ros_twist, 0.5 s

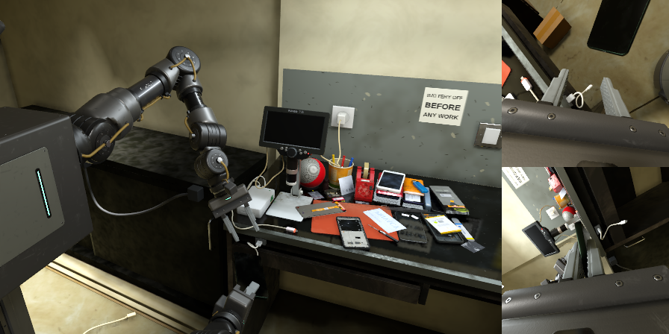R 463 288 763, 3 99 -14, -25 -13 -96, 8. L 378 457 798, 53 -13 -83, -74 -54 -39, 50. Camera 712 -356 1400, -33 84 -42, 93 37 0

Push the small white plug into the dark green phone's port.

right_twist: {linear: {x: 0.013, y: 0.007, z: -0.010}, angular: {x: -0.31, y: 0.58, z: 0.00}}
right_gripper: {position: 0.000}
left_twist: {linear: {x: -0.076, y: 0.014, z: -0.086}, angular: {x: 0.65, y: -0.01, z: -0.12}}
left_gripper: {position: 0.050}
